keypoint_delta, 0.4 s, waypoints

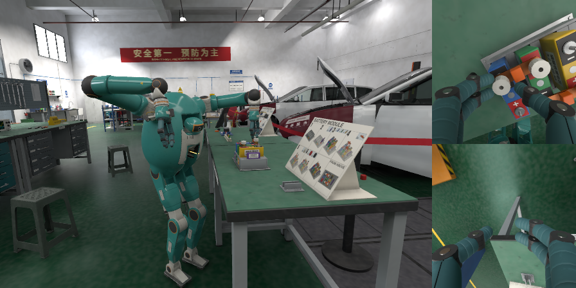R -200 172 921, 13 95 -29, 12 28 95, 31, tips 0 -25 146, 12 24 147, -12 24 147. L 219 227 1382, -1 100 -1, -42 -1 -91, 28, tips 0 23 145, 12 -22 147, -12 -22 146. Base. Camera 378, 0 19 98, 100 3 0

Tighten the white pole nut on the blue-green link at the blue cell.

R500500500500501504499499496t500500500i500500500m500501500 L503500500540501507457500495t500499500i500500500m500501500 B500500500
